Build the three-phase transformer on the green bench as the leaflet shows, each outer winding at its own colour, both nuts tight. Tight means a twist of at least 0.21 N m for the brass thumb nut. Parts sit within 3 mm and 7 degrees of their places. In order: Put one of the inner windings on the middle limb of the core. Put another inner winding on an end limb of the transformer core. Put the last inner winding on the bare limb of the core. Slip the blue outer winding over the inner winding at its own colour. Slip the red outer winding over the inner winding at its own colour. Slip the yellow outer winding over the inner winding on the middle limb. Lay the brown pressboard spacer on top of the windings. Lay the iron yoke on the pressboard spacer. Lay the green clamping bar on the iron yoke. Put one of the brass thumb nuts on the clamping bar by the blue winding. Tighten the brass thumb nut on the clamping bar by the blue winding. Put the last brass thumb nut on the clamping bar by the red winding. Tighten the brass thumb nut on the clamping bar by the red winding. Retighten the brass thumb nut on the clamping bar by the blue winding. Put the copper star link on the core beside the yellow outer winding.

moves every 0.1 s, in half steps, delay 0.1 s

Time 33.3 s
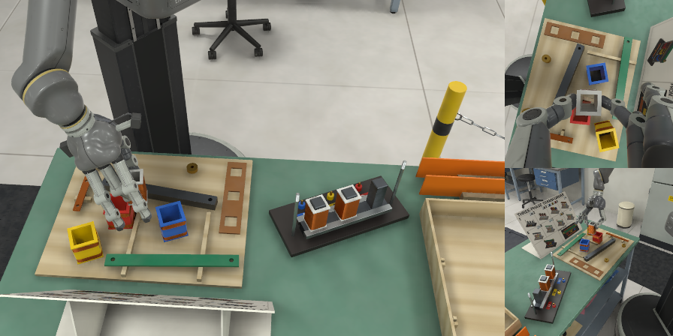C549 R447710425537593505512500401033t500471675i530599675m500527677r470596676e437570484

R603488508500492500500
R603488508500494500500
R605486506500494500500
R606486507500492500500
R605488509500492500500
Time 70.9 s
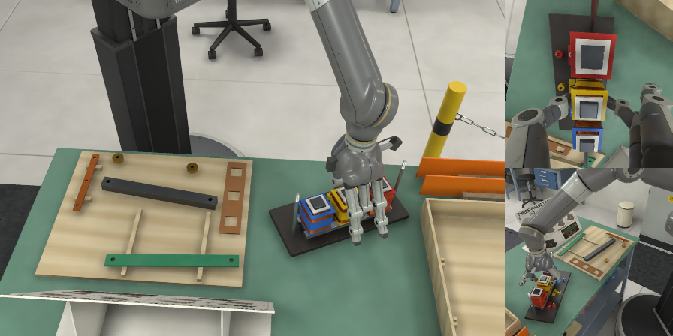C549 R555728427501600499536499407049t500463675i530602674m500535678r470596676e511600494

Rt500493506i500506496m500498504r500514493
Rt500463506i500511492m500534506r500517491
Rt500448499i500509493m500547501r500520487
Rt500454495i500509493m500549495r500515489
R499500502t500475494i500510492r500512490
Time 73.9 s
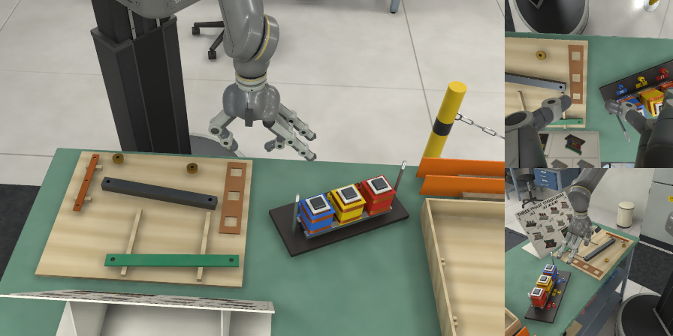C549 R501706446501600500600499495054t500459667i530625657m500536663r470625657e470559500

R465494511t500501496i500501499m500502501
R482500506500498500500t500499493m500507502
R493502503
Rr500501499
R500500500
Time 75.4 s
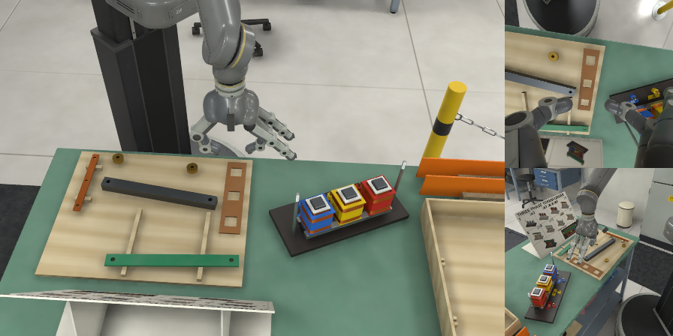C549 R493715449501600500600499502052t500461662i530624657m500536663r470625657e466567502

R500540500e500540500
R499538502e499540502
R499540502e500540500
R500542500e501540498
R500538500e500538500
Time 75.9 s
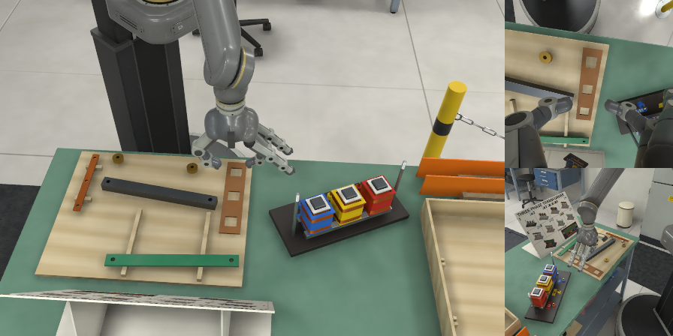C549 R493726449501600500600499502052t500461662i530624657m500536663r470625657e466576501

R500536500e499538502
R500538500e500540500
R500538500e500540500
R500538500e499540502
R500540500e500542500
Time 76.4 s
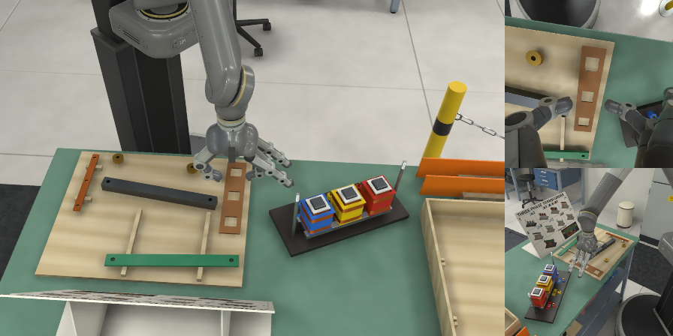C549 R493737449501600500600499502052t500461662i530624657m500536663r470625657e466589502

R500540500e500540500
R500532500e500536504
R500518500e497524508
Re497510505
hold
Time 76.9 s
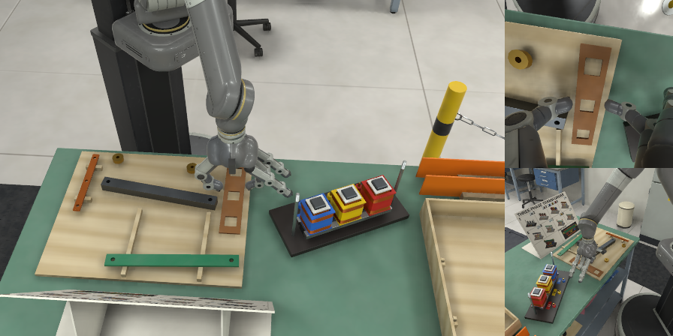C549 R493744449501600500600499502052t500461662i530624657m500536663r470625657e466596502

hold
R500502500
hold
R500504500
R500512500
R502518501t500505497m500495497
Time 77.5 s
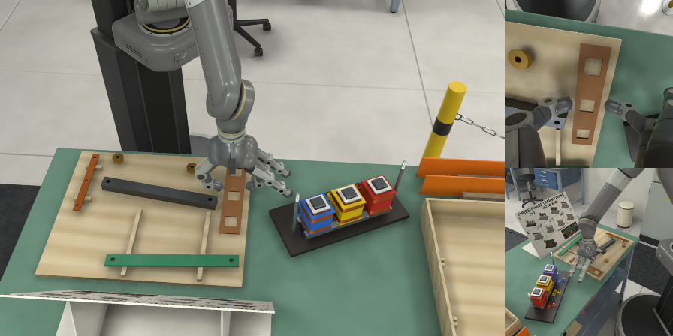C549 R493745449501600500600499502052t500461662i530624657m500536663r470625657e466597502

R502518501
R500514500t500505497
Rm500497499
R502504501500500500500m500494500
Rm500495500
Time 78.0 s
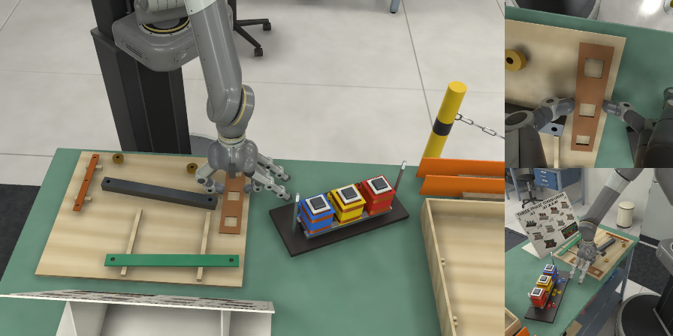C549 R493748449501600500600499501042t500466658i530624657m500531660r470625657e467598500

R500502500t500498502m500499500
Rt500501500i500497503m500496498r500497503
Ri500494505r500495505
Rt500504498i500493506m500493498r500494505
R498504499500500500500i500494505r500494505
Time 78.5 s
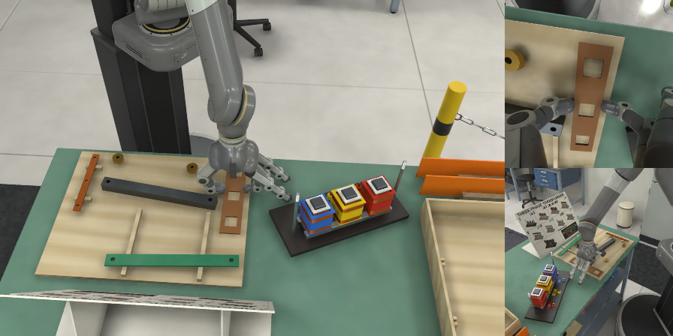C549 R493748449501600500600499501041t500465658i530621660m500529660r470622660e467598500

Ri500495504r500497502
R500502500t500504499i500496503r500496503
hold
hold
R499496502
R499490502
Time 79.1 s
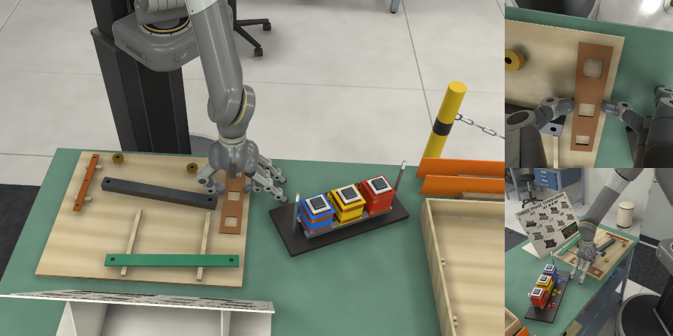C549 R493748449501600500600499501041t500465658i530614665m500529660r470615665e467598500

R500484500i500499501r500498501
R501476498t500505498i500497502m500493498r500497502
R507458497t500506498i500496502m500492497r500496503
R517440496500502500500i500497502m500491497r500496503
R534426491500510500500t500507498i500496503m500490497r500495503
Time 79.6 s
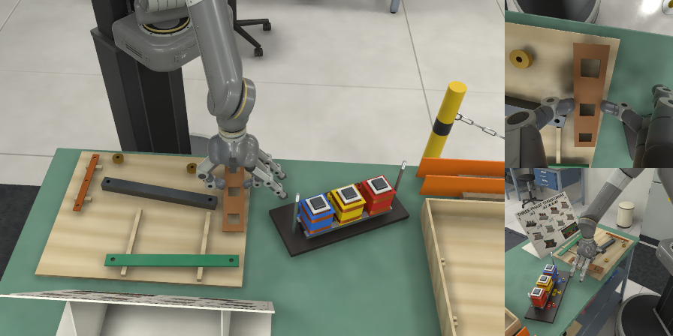C549 R494740448501600500600499501039t500466658i530611668m500528660r470611667e465594506

R550422484502518501500t500507497i500495503m500489496
R558432482502526501500t500508497m500488495r500496502
R560446483502532501500i500496502m500487495r500495503
R558456482500536500500t500509496i500495503m500486494r500494503
R557462481500536500500i500494503r500494503
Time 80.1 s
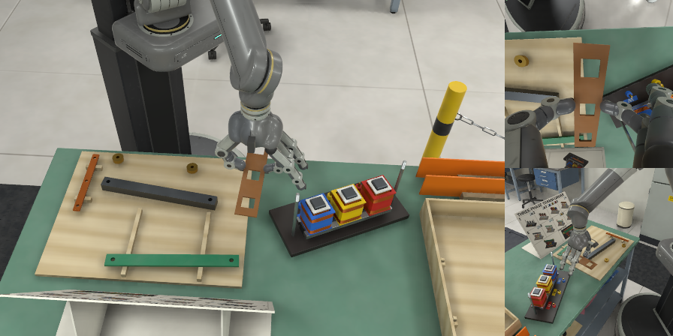C549 R507723445501600500598499482039t500466658i530605671m500528661r470605671e468592512

R554468484500534500500t500510496i500494503m500485493r500495503
R553472483500534500500i500495502m500484493r500495502
R553472483500534500500i500496502r500496502
R553472483500534500500
R554472484500536500500
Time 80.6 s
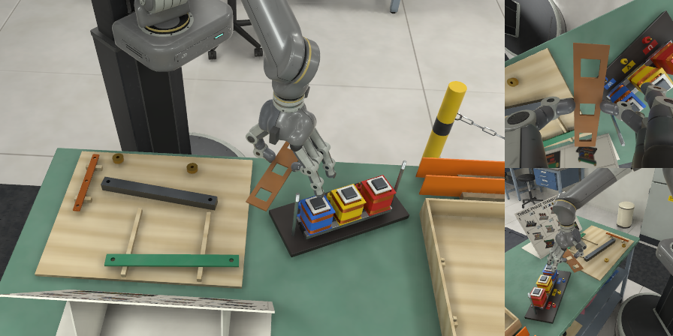C549 R523713439500600500585500447039t500466658i530597675m500528661r470597675e477595511

R554472484500536500500i500498501r500498501
R554472484500534500500
R555472483500534500500
R561474481498534499500
R566478480498534499500
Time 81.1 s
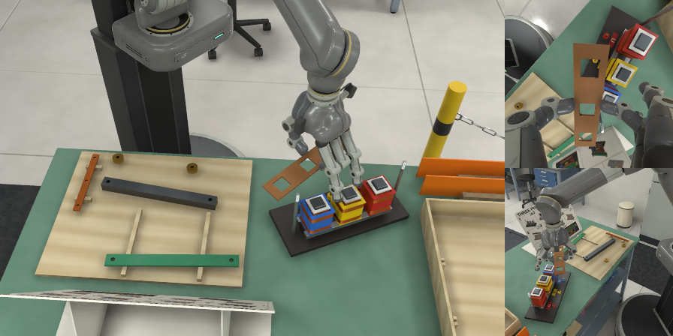C549 R537706435500600500564500423039t500466658i530595676m500528661r470595676e485599510

R573492477500534500500
R577510475500530500500
R564538481498518499500
R543560487498506499500
R523562493
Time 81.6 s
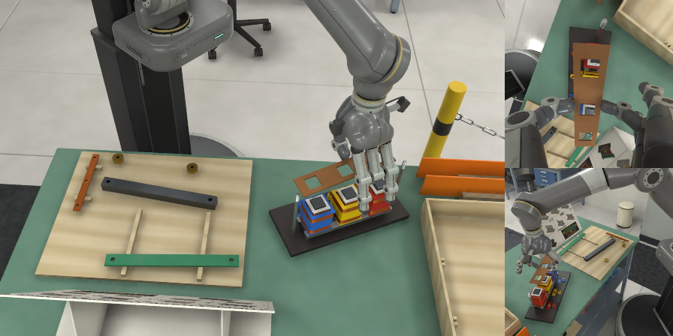C549 R556707429499600500540500408039t500466658i530595676m500528661r470595676e497611504

R509554496
R500536500
R497520501
R498510499
R500504500
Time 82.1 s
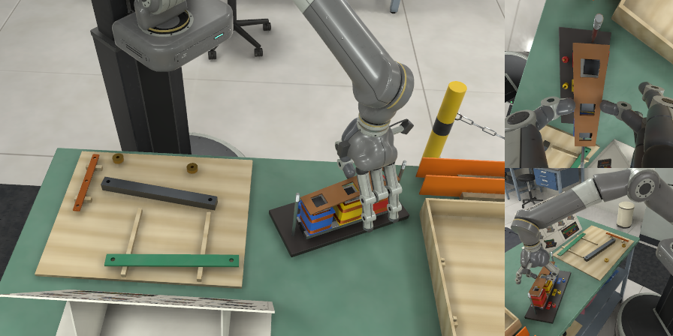C549 R559719429500600500540500408039t500466658i530595676m500528661r470595676e501617501

hold
hold
R500500500496504502500
R500502500491506506500
R502504501491504506500
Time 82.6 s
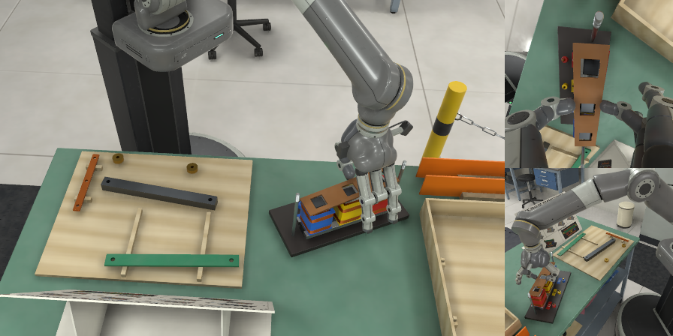C549 R559720428498600497538498408039t500466658i530595676m500528661r470595676e502617503

R502504501494502506500
R498506499
R500508500
R502510501
R500510500
